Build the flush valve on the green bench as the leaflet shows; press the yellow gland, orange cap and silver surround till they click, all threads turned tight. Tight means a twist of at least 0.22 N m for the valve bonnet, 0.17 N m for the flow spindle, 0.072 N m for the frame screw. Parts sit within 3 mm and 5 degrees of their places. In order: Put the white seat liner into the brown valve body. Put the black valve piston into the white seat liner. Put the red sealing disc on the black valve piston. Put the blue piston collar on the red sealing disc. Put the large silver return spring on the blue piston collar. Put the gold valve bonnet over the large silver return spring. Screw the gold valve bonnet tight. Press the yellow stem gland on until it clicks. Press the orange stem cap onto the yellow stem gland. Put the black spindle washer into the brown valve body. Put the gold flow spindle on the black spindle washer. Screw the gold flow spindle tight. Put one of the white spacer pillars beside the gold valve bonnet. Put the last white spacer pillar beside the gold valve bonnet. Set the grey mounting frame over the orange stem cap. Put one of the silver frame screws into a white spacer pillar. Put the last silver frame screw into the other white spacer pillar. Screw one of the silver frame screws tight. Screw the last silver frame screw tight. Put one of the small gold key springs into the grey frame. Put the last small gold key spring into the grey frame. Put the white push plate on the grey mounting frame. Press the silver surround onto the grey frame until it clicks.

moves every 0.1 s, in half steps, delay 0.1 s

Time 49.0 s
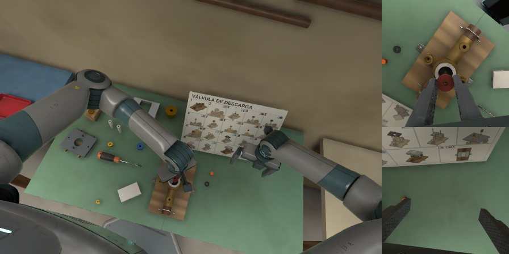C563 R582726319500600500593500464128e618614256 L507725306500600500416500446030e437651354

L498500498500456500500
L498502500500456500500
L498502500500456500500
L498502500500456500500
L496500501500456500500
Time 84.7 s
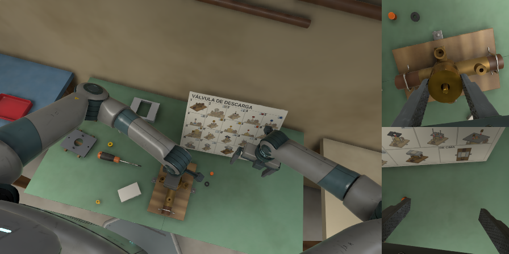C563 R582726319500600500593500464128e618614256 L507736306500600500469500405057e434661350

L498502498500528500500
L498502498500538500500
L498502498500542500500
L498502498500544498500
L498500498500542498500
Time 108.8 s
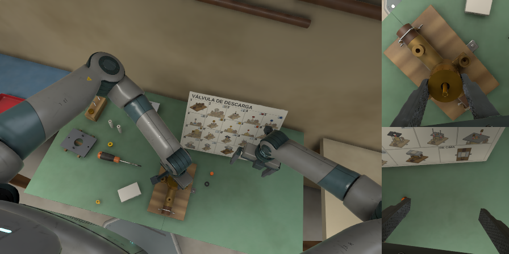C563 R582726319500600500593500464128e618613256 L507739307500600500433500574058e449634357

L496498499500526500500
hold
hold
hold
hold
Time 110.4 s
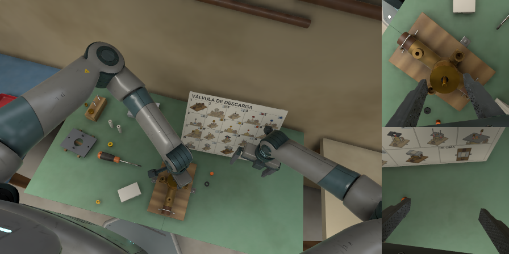C563 R582726319500600500593500464128e618613256 L507728307500600500445500584063e449626359

L405486552500472500500
L391518560500468500500
L383540564500466500500
L381548564500464500500
L379550565500464500500
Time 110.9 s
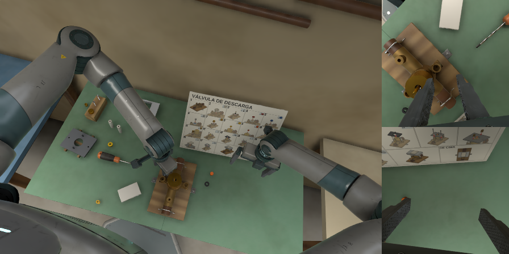C563 R582726319500600500593500464128e618613256 L490725317500600500431500573042e431622366

L381550564500464500500e365518510
L379550565500464500500
L380550567500464502500
L380550567500464502500
L380550567500464502500
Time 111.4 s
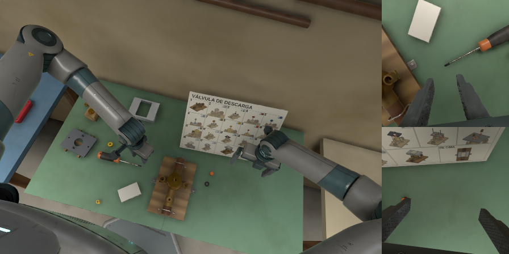C563 R582726319500600500593500464128e618614256 L467735330500600500415500553042e403627368

L381550564502464500500
L382550566502464500500e362526464
L382550566502464500500e367528457
L385548563500464500500
L401540553500470500500
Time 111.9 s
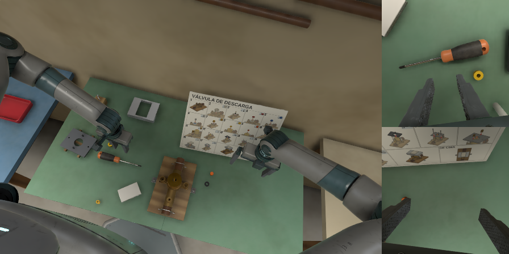C563 R582725319500600500593500464128e618613256 L444746344500600500405500531042e376631363

L423530542502476500500
L452518525
hold
hold
hold
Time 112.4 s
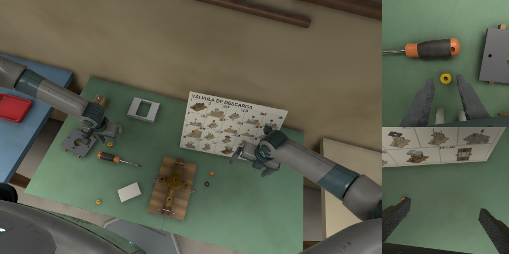C563 R582725319500600500593500464128e618613256 L430752352500600500401500516042e363632358

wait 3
L500500498
hold
hold
L502514500
L502526498498500500500
L502534498
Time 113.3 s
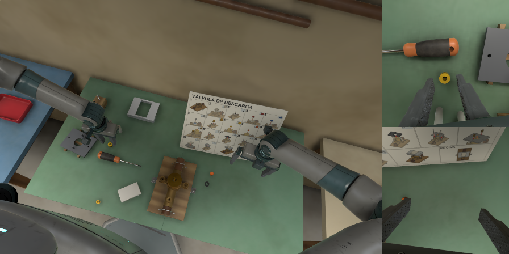C563 R582725319500600500593500464128e618613256 L430752352500600501401500516042e363632358

L500532498
L500522498
hold
L500504498
hold
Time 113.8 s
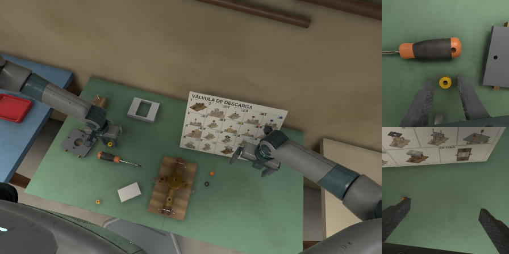C563 R582726319500600500593500464128e618613256 L430758352500600500401500516042e365636358

hold
L500498498500500500460
L500498498500500500460
L498498498500500500460
hold
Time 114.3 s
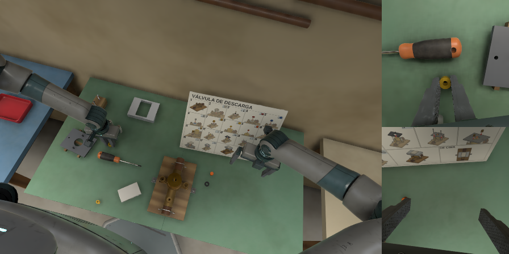C563 R582725319500600500593500464128e618613256 L430758352500600500401500516020e365636358

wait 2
L511478493
L525458484502500500500
L558442466
L586438447
L608438434
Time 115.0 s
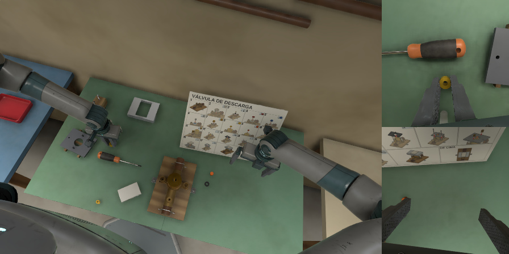C563 R582725319500600500593500464128e618613256 L433754350500600500401500516020e366634358

L615438430e604500534
L619438428e616502531
L619438428
L618438426
L618438426
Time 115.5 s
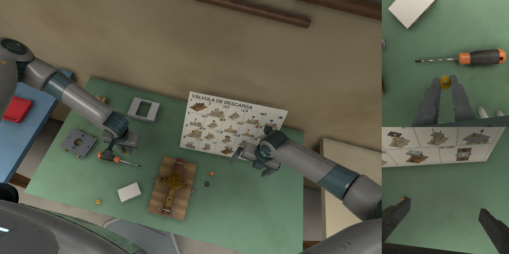C563 R582726319500600500593500464128e618614256 L456742337500600501401500516020e386635364

L619438428
L619438428
L619438428
L619438428
L618440426
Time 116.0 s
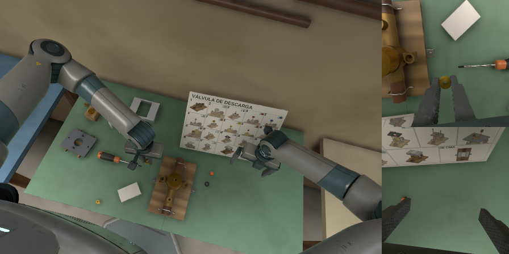C563 R582726319500600500593500464128e618614256 L480729323500600501401500516020e412635366

L615442428
L602458436
L586478447
L557506462
L534524478
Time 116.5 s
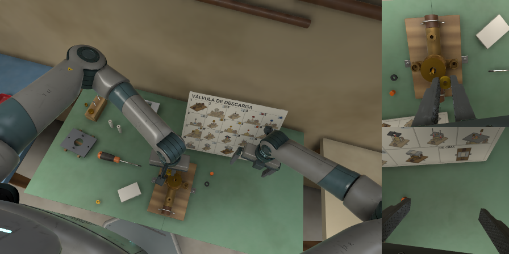C563 R582726319500600500593500464128e618614256 L502720310499600500401499516020e438634361

L514524489
L503516495
hold
hold
hold
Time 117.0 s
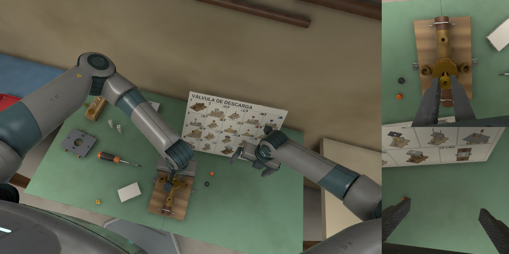C563 R582726319500600500593500464128e618614256 L507724307500600500401500516020e442637358

hold
hold
hold
L496498501
hold
L496498499
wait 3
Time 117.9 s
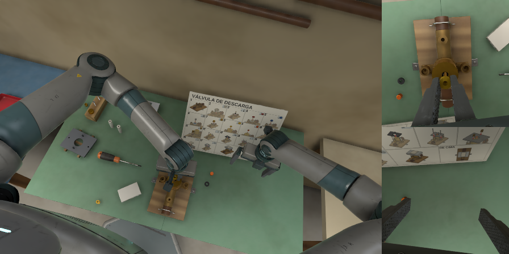C563 R582726319500600500593500464128e618614256 L507724307500600500401500516020e442637358

L498502498
L498504498500492500500
L498506498500480500500e498506498
L498504498500468500500
L496502499500460500500
L498502498500456500500
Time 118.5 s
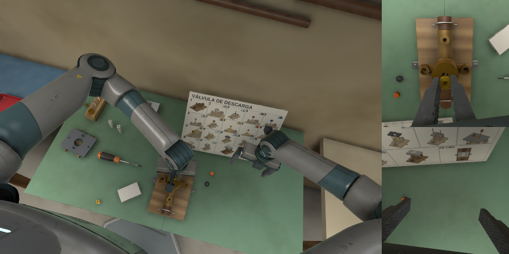C563 R582726319500600500593500464128e618613256 L507725307500600500400500507020e442638358

L498500498500456500500
L498500498500456500500
L498500500500456500500
L496502501500456500500
L496502499500456500500
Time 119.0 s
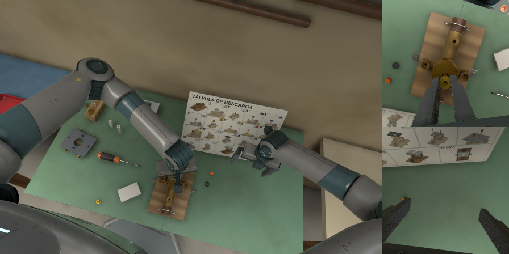C563 R582726319500600500593500464128e618613256 L507725307500600500403500477020e440642357

L496506499500464500500
L497508497
L498510498502488500500
L498512498
L498512498
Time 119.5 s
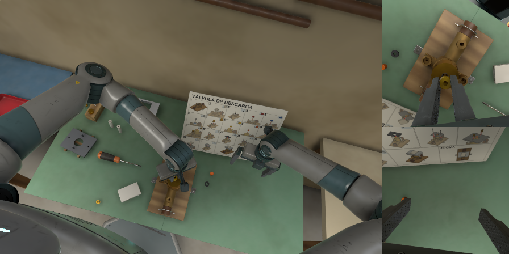C563 R582726319500600500593500464128e618613256 L506726307499600500410499457020e439645356

L498512498
L498512498
L498514498
L498514498
L498514498
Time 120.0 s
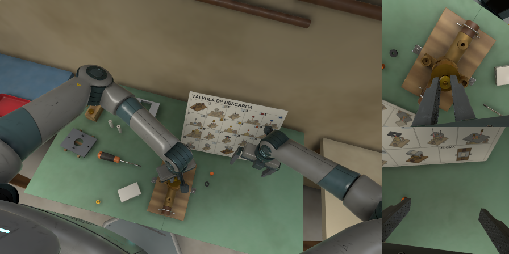C563 R582726319500600500593500464128e618613256 L506729307499600500410500456020e439647356

L498510498500494498500
L498508498500480498500
L498504498500468500500
L498502498500460500500
L498502498500458500500
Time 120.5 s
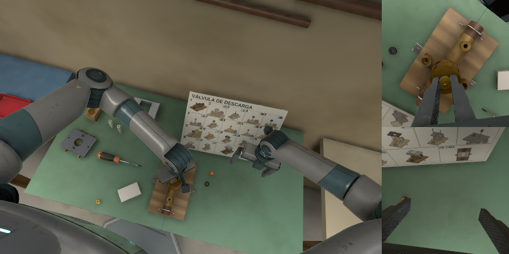C563 R582726319500600500593500464128e618613256 L506732307500600500414500449020e438650355

L496502499500456500500
L496502499500464500500
L496502499500476500500
hold
hold
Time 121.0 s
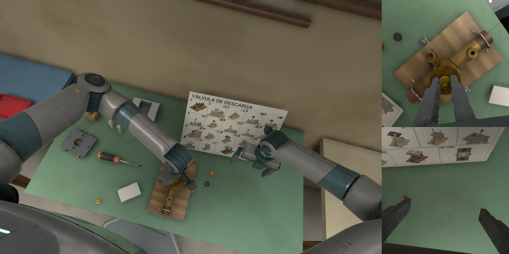C563 R582726319500600500593500464128e618613256 L506732307500600500431500428020e436654353

hold
hold
L498502498
L498504498
L498508498
L498510498
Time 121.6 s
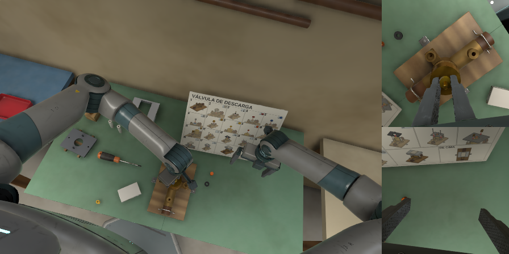C563 R582726319500600500593500464128e618613256 L506732307500600500432500427020e436654353

L498512498
L496516499
L496518499
L496520501
hold
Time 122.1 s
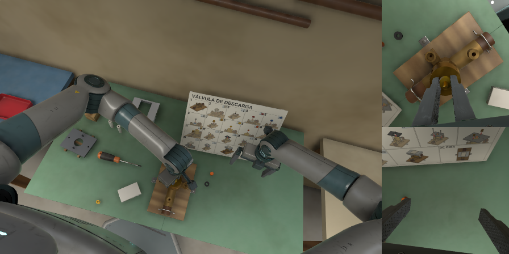C563 R582725319500600500593500464128e618613256 L506733307500600500432500427020e436654353

hold
L496514501
L496508501
L496502501
L496498501
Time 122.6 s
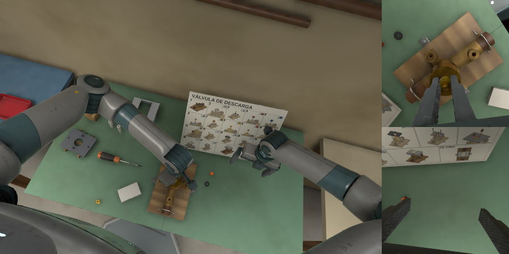C563 R582726319500600500593500464128e618614256 L506733307500600500432500427020e436654353

hold
hold
hold
L496498501500500500512
hold
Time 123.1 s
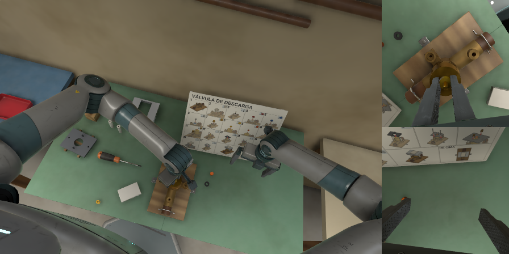C563 R582726319500600500593500464128e618613256 L506733307500600500432500427020e436655353

hold
hold
R489506498500498500460 L498484498
R473518500500494500460 L499458496
R451538501500488500460 L484442510500494500500
